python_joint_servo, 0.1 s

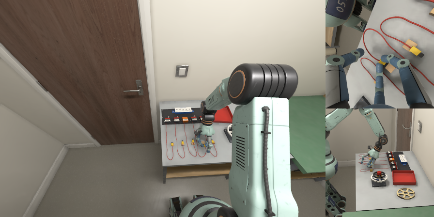R joints 9 37 108 -4 58 -6, 326 -78 24, -51 0 -86, 86 -1 -51, 33, tips 0 -49 146, 11 5 147, -11 5 146. Torso joints 287. Base. Camera 51 205 688, 68 -4 -74, -6 -100 0
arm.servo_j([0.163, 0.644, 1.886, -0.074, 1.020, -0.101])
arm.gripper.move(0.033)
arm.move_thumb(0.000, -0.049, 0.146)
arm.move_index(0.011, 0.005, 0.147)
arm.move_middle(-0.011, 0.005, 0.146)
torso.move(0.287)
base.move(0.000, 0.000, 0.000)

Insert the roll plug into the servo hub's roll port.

arm.servo_j([0.173, 0.570, 1.983, -0.060, 0.866, -0.119])
arm.gripper.move(0.017)
arm.move_thumb(0.000, -0.049, 0.147)
arm.move_index(0.001, 0.005, 0.142)
arm.move_middle(0.000, 0.005, 0.141)
